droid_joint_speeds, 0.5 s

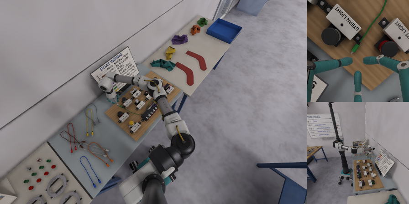R joints 83 22 -92 59 -94 83 99, 649 -74 99, 0 -1 -100, -48 88 -1, 24, tips 0 -18 200, 16 9 200, -16 9 200. Torso joints 452. Base. Camera 34 -44 1106, 38 -27 -89, -59 -81 0

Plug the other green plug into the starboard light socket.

[-0.03, 0.00, 0.00, -0.02, -0.01, -0.03, 0.03, 0.86, 0.000, 0.000, 0.000, 0.000, 0.000, 0.000, 0.000, 0.000, 0.000, 0.000, 0.000, 0.000, 0.000]
